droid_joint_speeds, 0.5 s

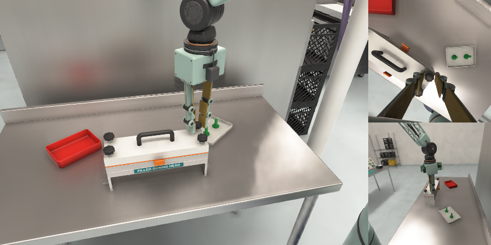R joints 45 23 118 0 39 18, 468 -446 1012, 0 0 -100, -90 -44 0, 38. Torso joints 80. Base. Camera 674 234 1505, -19 -80 -57, -97 23 1

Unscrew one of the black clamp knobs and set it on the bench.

[0.00, 0.00, 0.00, 0.00, 0.00, 1.53, 0.78, 0.000, 0.000, 0.000, 0.000]
